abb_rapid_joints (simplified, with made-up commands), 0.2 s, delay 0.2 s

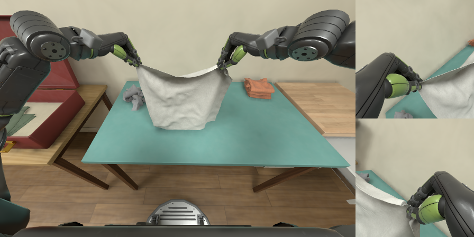R joints 139 58 -122 115 79 -30 51, 525 -150 1189, 38 34 -86, 81 33 49, 0, tips 14 35 125, 20 48 125, 5 49 127, -12 47 121, -28 49 109. L joints 81 54 -49 115 68 -63 39, 526 150 1188, 38 -35 -86, -81 32 -49, 0, tips 16 -47 125, 23 -55 127, 4 -46 125, -13 -47 121, -27 -49 109. Torso joints 402. Base. Head 0 48. Camera 101 1 1369, 67 0 -74, 0 -100 0
T_ROB_R: MoveAbsJ [138.9,57.8,-121.7,114.7,78.9,-29.8,50.8], v10, fine, tool0;
T_ROB_R: g_MoveTo 0.0;
T_ROB_R: Set_thumb [13.9,34.5,124.9];
T_ROB_R: Set_index [20.0,48.0,124.8];
T_ROB_R: Set_middle [4.6,49.5,126.7];
T_ROB_R: Set_ring [-12.4,46.8,121.5];
T_ROB_R: Set_little [-27.7,48.7,109.3];
T_ROB_L: MoveAbsJ [80.6,54.3,-48.5,114.7,67.9,-62.8,38.7], v10, fine, tool0;
T_ROB_L: g_MoveTo 0.0;
T_ROB_L: Set_thumb [16.2,-46.7,124.8];
T_ROB_L: Set_index [22.6,-54.9,127.0];
T_ROB_L: Set_middle [4.3,-46.2,125.3];
T_ROB_L: Set_ring [-12.8,-47.0,121.2];
T_ROB_L: Set_little [-27.2,-49.3,109.5];
Set_torso [401.6];
Set_base [0.0,0.0,0.0];
Set_head [0.1,47.9];

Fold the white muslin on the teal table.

T_ROB_R: MoveAbsJ [138.8,57.6,-121.7,114.7,78.9,-29.8,50.9], v300, fine, tool0;
T_ROB_R: Set_thumb [16.5,55.7,117.2];
T_ROB_R: Set_index [19.5,37.2,120.3];
T_ROB_R: Set_middle [4.9,41.3,122.4];
T_ROB_R: Set_ring [-12.3,46.8,121.1];
T_ROB_L: MoveAbsJ [80.6,54.4,-48.5,114.7,68.0,-62.8,38.7], v300, fine, tool0;
T_ROB_L: Set_thumb [17.3,-66.1,117.1];
T_ROB_L: Set_index [20.3,-41.1,121.9];
T_ROB_L: Set_middle [4.7,-42.1,123.1];
Set_base [-14.2,-110.7,0.0];
Set_head [0.3,47.9];
